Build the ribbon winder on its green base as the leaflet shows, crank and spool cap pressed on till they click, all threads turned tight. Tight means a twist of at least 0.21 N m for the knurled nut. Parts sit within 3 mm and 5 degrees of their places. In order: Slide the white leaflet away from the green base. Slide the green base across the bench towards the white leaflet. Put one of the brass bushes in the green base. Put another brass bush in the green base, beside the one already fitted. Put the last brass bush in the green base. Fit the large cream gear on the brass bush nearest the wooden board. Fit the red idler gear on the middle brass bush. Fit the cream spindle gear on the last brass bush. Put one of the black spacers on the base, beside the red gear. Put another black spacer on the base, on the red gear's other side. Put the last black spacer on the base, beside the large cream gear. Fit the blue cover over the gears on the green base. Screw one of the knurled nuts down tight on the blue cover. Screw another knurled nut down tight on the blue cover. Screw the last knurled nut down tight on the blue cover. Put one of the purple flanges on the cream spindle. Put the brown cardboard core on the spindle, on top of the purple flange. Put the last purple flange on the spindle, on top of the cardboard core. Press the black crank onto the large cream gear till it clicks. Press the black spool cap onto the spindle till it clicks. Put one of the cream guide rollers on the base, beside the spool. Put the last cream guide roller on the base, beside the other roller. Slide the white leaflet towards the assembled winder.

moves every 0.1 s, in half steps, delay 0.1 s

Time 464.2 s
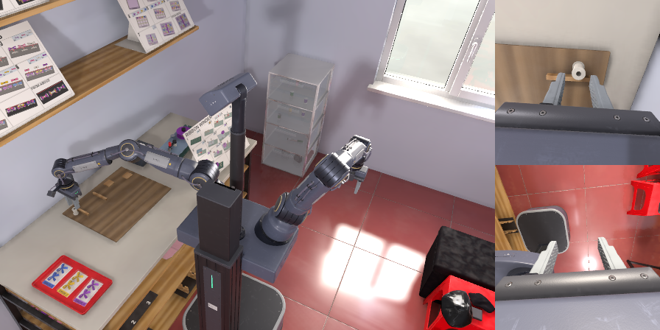C540 R615783557500600500589500455062e575703494 L306842576500600500412500548038e382766587

hold
hold
hold
L501510504
L502524506
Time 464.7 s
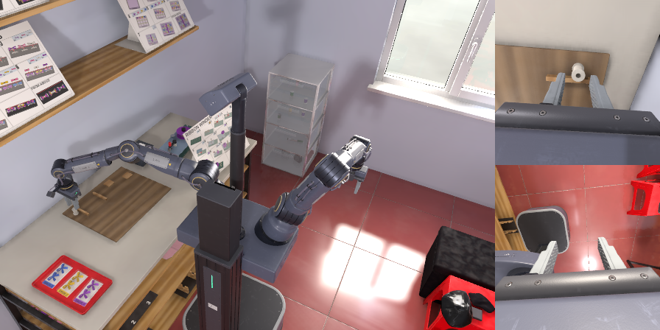C540 R615783557500600500589500455062e575703494 L306843576500600500412500548038e381766588

L501536504
L501540502
L502540499
L502530499
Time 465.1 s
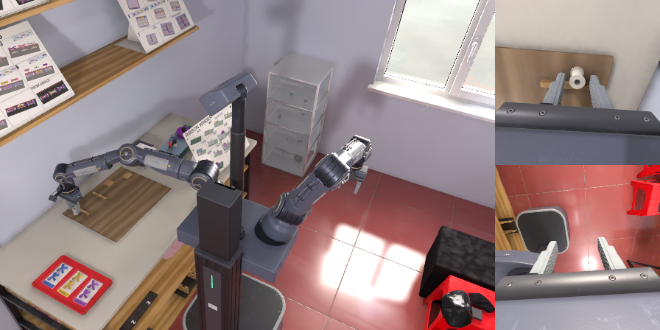C540 R615783557500600500589500455062e575703494 L306852577500600500412500548038e381771587

L502516499
hold
hold
L502498499500500500475
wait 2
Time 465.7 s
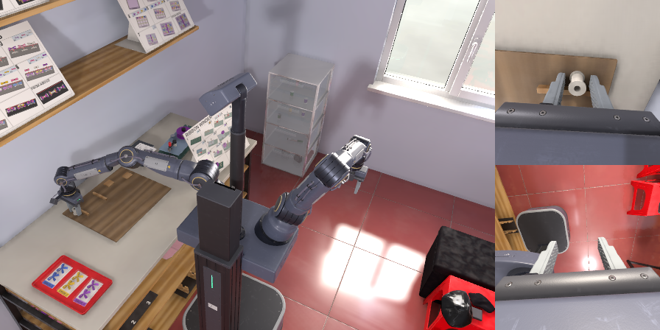C540 R615783557500600500589500455062e575703494 L306854577500600500412500548038e380773587

hold
hold
hold
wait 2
L504476505
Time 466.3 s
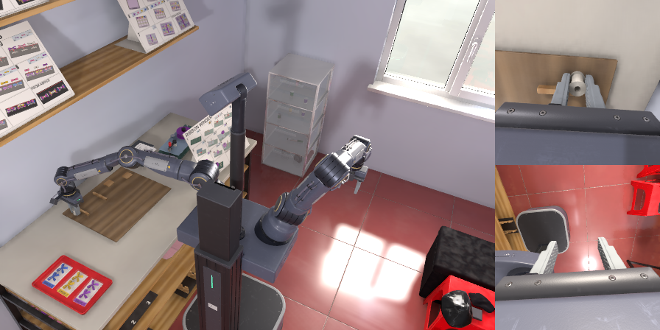C540 R615783557500600500589500455062e575703494 L306854577500600500412500548023e380773587

L509454513
L523448532500504500500
L538460549500508500500
L550468570498510501500e537444575
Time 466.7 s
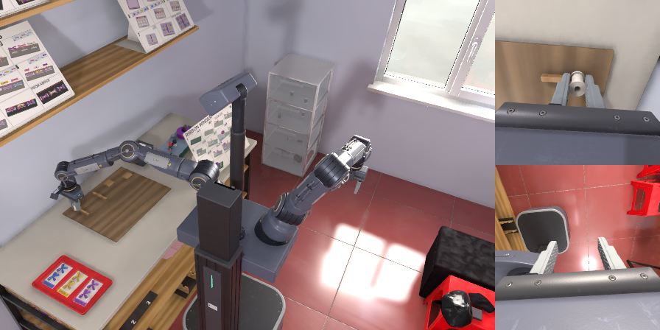C540 R615783557500600500589500455062e575703494 L310845583500600501414499551023e384762594

L557472582497512500500
L562474589499514498500
L563476588500514500500
L563476588500512500500
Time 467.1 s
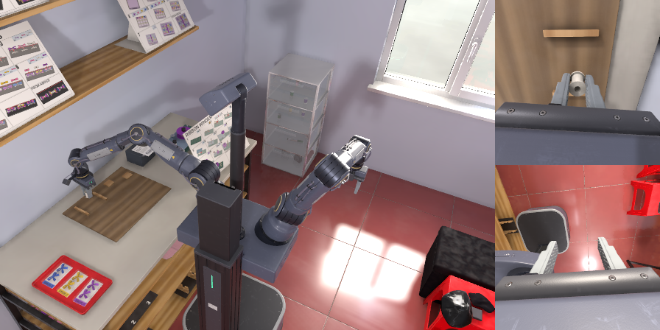C540 R615783557500600500589500455062e575703494 L321840599499600500418500557023e395750609

L561474589500512500500
L560474587499512498500
L563476590500514497500
L562476589502514499500
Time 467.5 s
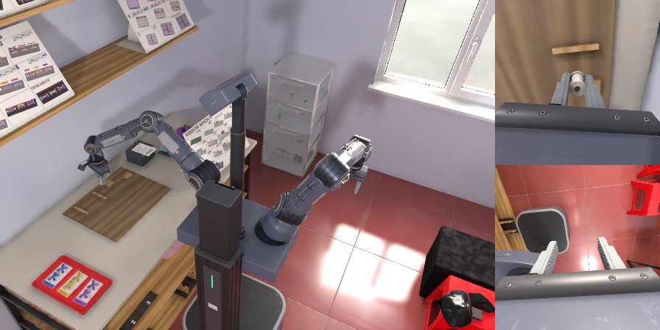C540 R615783557500600500589500455062e575703494 L334835618500600500424500565023e406742618

L562476589500512500500
L563474588500512500500
L564476589500512500500
L559474586500512500500
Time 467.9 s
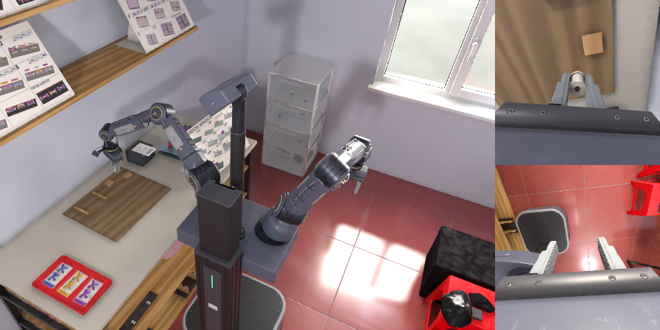C540 R616783558500600500589500455062e575703494 L347830637499600500430500572023e417735623

L559476586500514500500
L562476589502514499500
L559476586502512499500e540498525
L553478577500510500500e536500523
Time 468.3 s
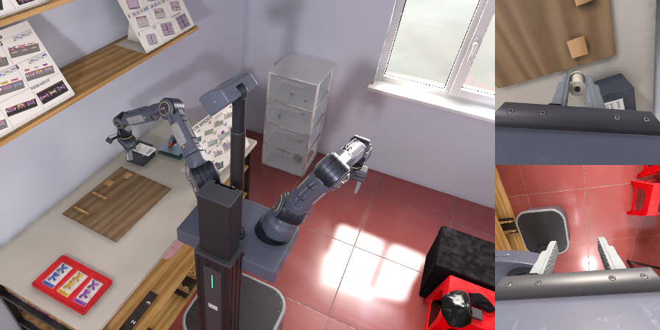C540 R616783558500600500589500455062e575703494 L361825658500600500438500579023e425733628

L544484562500510500500e527502517
L530492542
L518500524500504500500
L510502510
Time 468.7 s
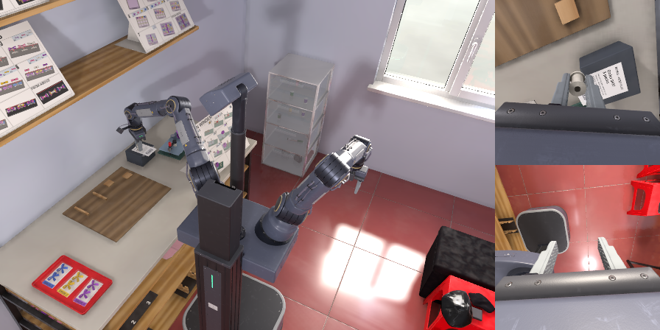C540 R616783558500600500589500455062e575703494 L368823669499600500442500582023e430734631

L504502502
hold
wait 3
L499498496
hold
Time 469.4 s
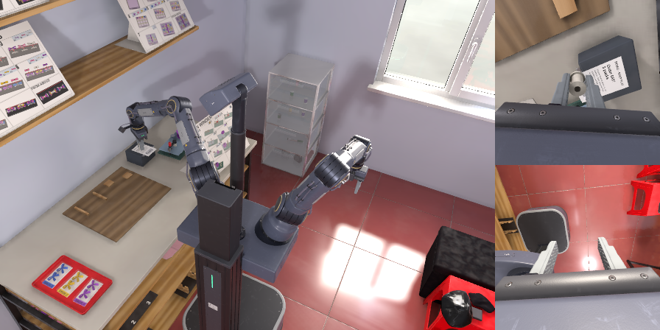C540 R616783558500600500589500455062e575703494 L368824669499600500443500582022e430734631

hold
hold
B503500500
B512500500
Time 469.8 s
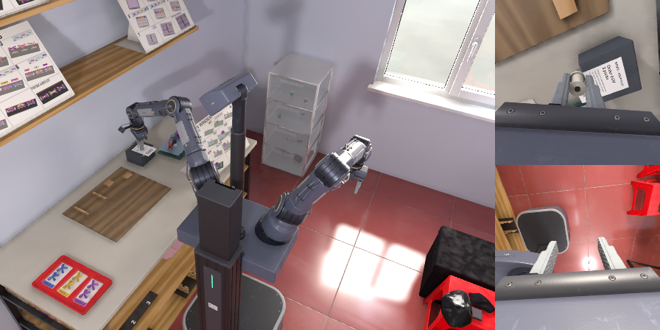C540 R616783558500600500589500455062e575703494 L368824669499600500443500582022e430734632

B525500500
B538500500
B548500501
B556500501
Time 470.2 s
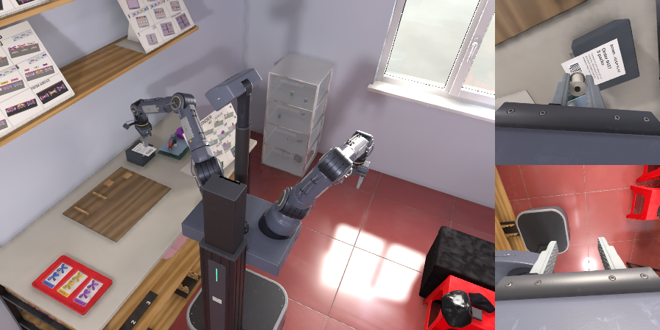C540 R622783571500600500589500455062e582703507 L375824682500600500442500582022e437734645

B560500500
B564500500
B564500501
B561500501
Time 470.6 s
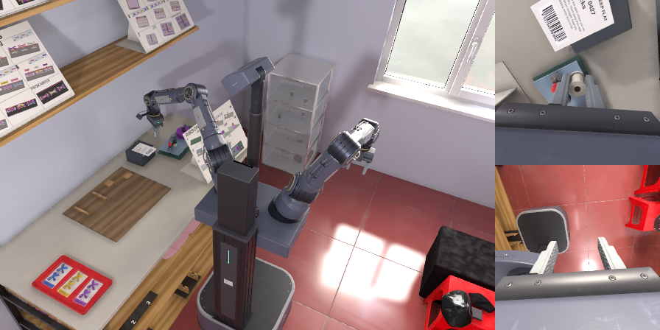C540 R634783595500600500590500455062e593703531 L386824706499600500442500582022e448734668

B555500500
B544500500
B534500500
B522500500
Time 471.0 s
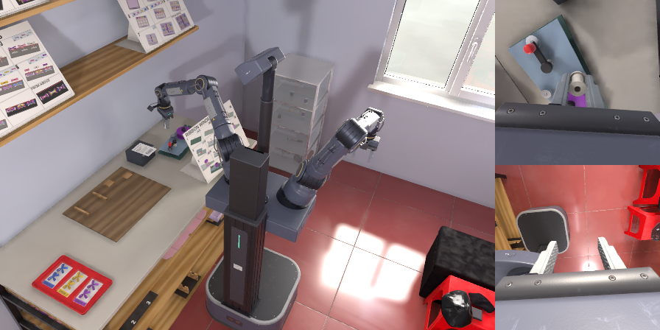C540 R643783613500600500590500455062e602703548 L395824723499600500442500582022e457734686

hold
hold
hold
hold
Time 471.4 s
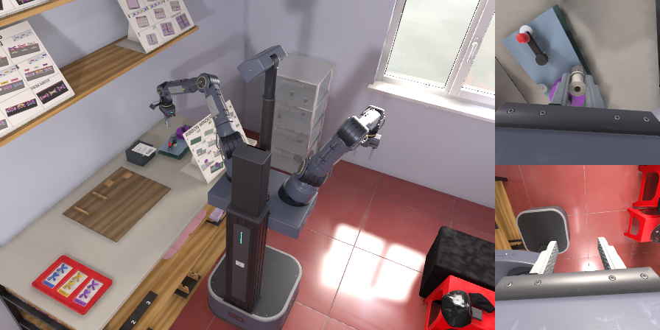C540 R643783614500600500590500455062e603703550 L396824725499600500442500582022e458734688

hold
hold
hold
L500494497
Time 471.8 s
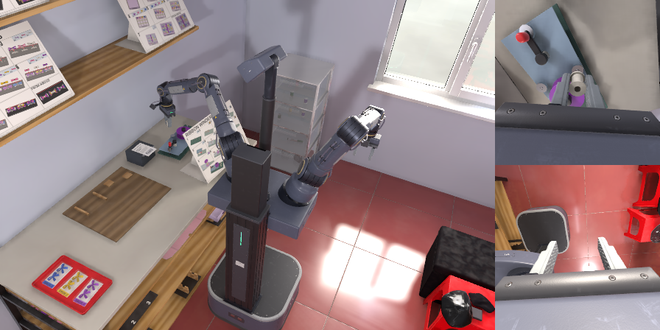C540 R644783615500600500590500455062e603703551 L396824725499600500442500582022e458734688

L504480502
L507466507500502500500
L513472518500514500500
L520492528500526500500
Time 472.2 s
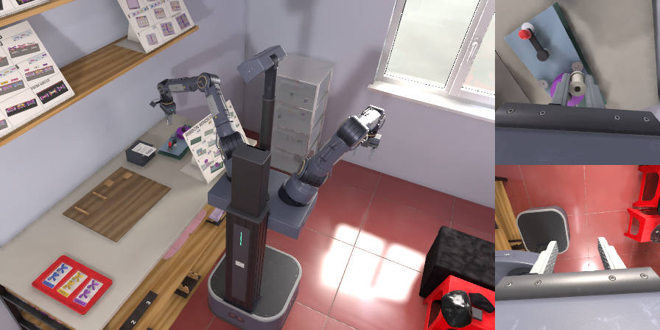C540 R644783615500600500590500455062e603703551 L397819727499600500446500584022e459732687

L528514536500538500500
L531526544500548500500
L538538554500556500500
L544544562500560500500
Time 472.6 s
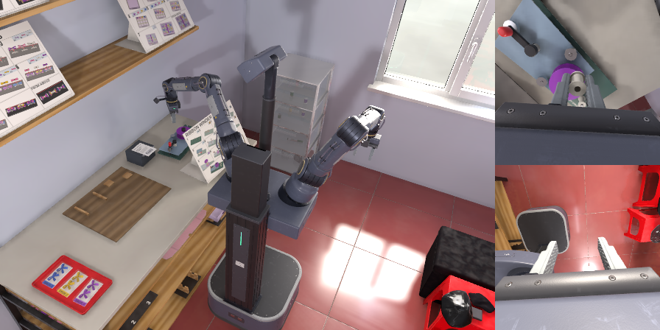C540 R644783615500600500590500455062e603703551 L404825737499600499477500597022e460736690

L547546565500562500500
L545544563500560500500
L541538557502554499500
L534532547503546500500
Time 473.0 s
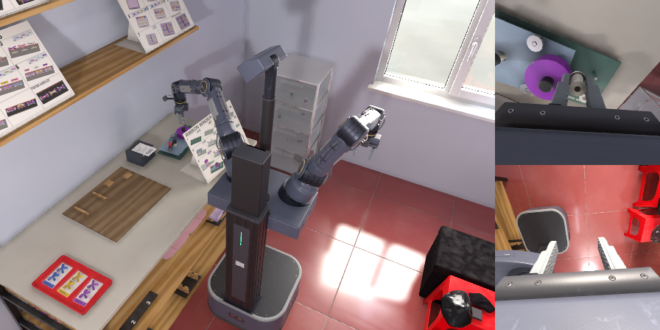C540 R644783615500600500590500455062e603703551 L413834751500600499520501598022e461745696

L523528533501534502500
L517528524500524500500
L509528513500514500500
L505526504
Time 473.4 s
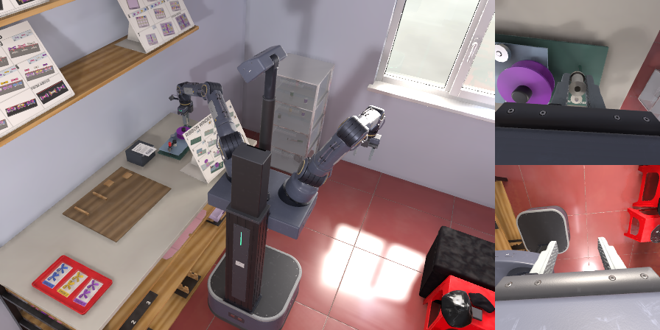C540 R644783615500600500590500455062e603703551 L417841757499600499538501592022e461752699

L502514499
hold
hold
hold
L499500498
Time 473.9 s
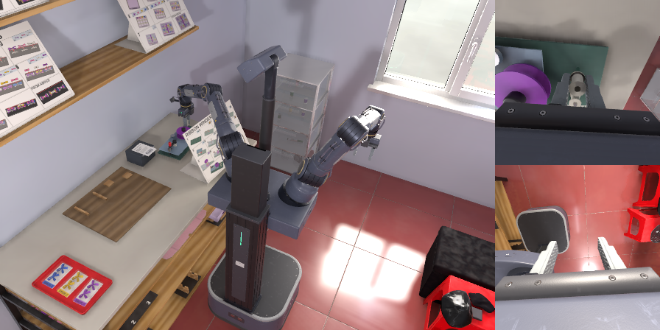C540 R644783615500600500590500455062e603703551 L418843757499600500539501592022e461753699

L498502501
L500506500
L500508497
L500510497
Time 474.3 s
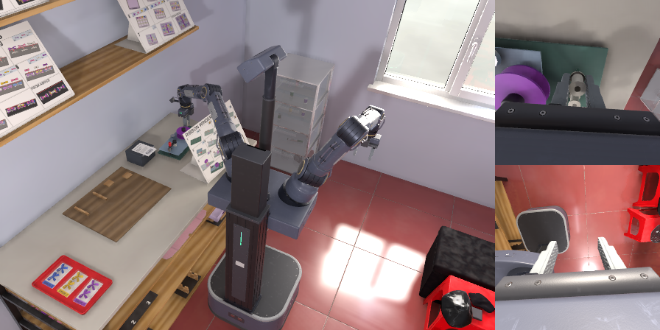C540 R644783615500600500590500455062e603703551 L417844757499600500538501592023e461754699

L499510498
L499506498
hold
hold
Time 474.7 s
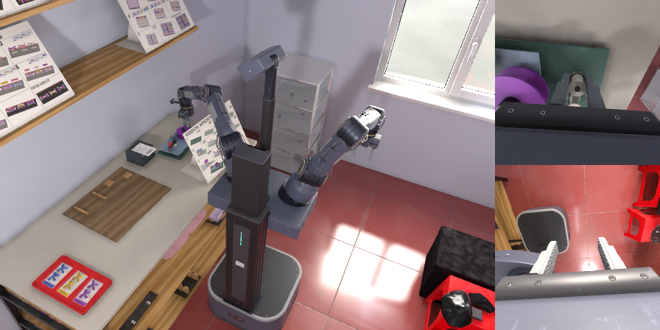C540 R644783615500600500590500455062e603703551 L417846757499600500538501592022e461755700

L500512497
L500526497
L500534497
L499530498500500500510
L499518498
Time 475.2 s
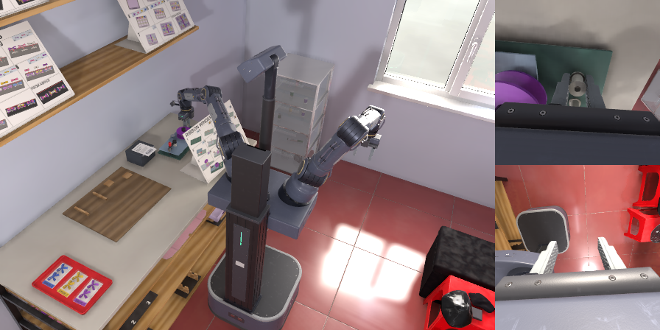C540 R644783615500600500590500455062e603703551 L417852757499600499539501592022e460759701

hold
hold
hold
L502498499
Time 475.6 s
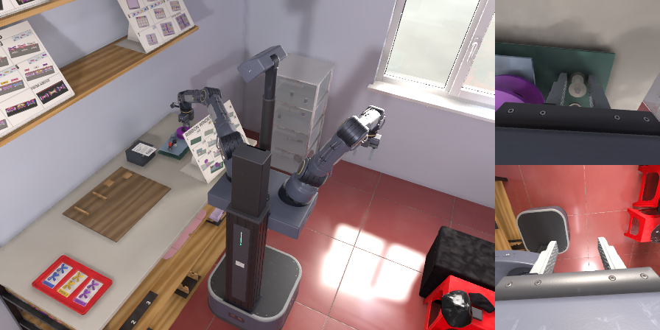C540 R644783615500600500590500455062e603703551 L417853757499600500538501592032e460760701

hold
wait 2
L500474497
L500448497
L500420497
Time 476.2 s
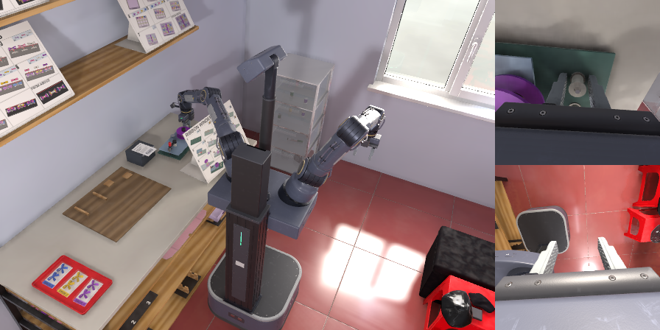C540 R644783615500600500590500455062e603703551 L417850757499600500538501592032e460756700

L503406493500500500511
L510412486502502499500
L515432477502508499500
L521446470507526495500
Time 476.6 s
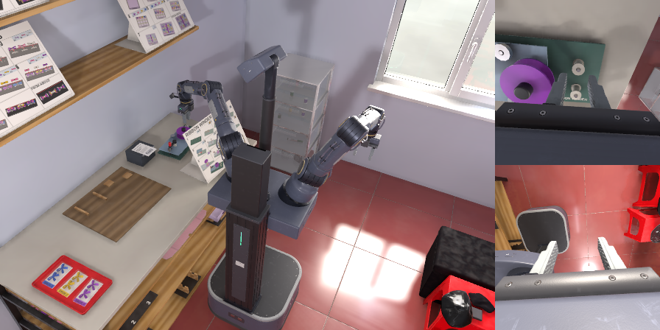C540 R644783615500600500590500455062e603703551 L419832755500600501541499591043e463743696

L523454466511544492500e505432462
L532450452515556490500
L541442441513562488500
L548434433512564486500
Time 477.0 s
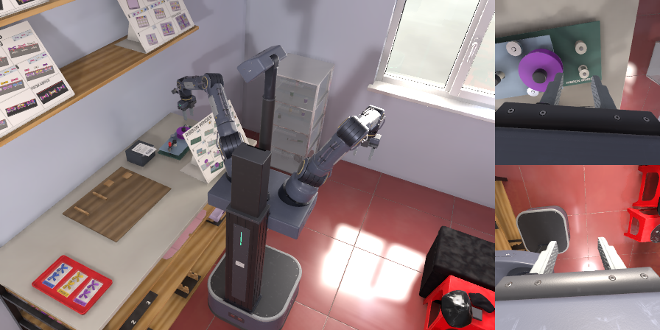C540 R644783615500600500590500455062e603703551 L424823747507599508567489573043e463727684

L548434433511564485500
L550434432510564483500
L549432428506566481500
L548432426503566480500
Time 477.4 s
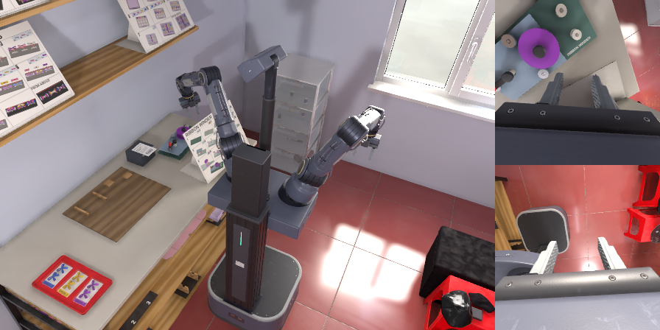C540 R644783615500600500590500455062e603703551 L435809733522597510591476533043e461714669

L546434427502564479500
L547432425499566478500
L544434424496564481500
L542438428494558482500
